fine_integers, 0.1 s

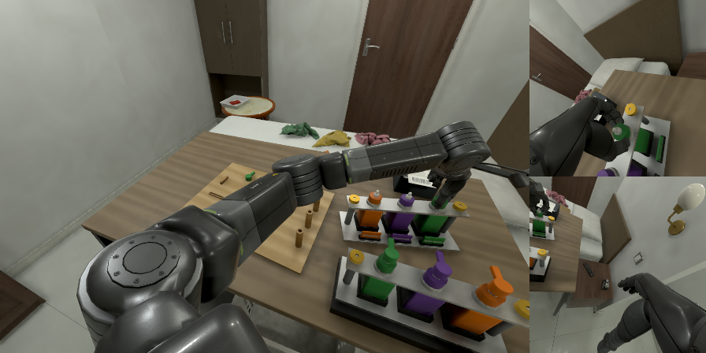R 365 -334 1191, 0 0 -100, 100 0 0, 96, tips 15 -12 123, 21 106 124, 4 106 125, -13 107 122, -28 104 102. L 661 140 980, -1 0 -100, -100 -5 1, 26, tips 19 -27 124, 24 -67 125, 6 -68 125, -10 -40 63, -21 -40 57. Base. Head 54 37. Camera 62 69 1398, 44 65 -62, 81 -59 -3
36469,-33415,119103,-22197,-22193,5,9600,1496,-1206,12306,2111,10565,12424,395,10633,12532,-1254,10669,12163,-2815,10436,10223,66114,14001,97998,22699,-21698,-102,2563,1865,-2684,12428,2392,-6724,12523,604,-6769,12466,-1016,-3988,6309,-2115,-3952,5668,0,0,0,9423,6475

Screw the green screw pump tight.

36479,-33526,119035,-22181,-22173,-4,9600,1492,-1200,12307,2112,10562,12425,393,10631,12533,-1256,10665,12164,-2816,10434,10224,66097,14011,97905,16898,-26483,-117,1059,1465,-3184,12328,2292,-6424,12423,605,-6711,12444,-1021,-4024,6096,-2068,-3954,5617,1,2,3,9418,6475
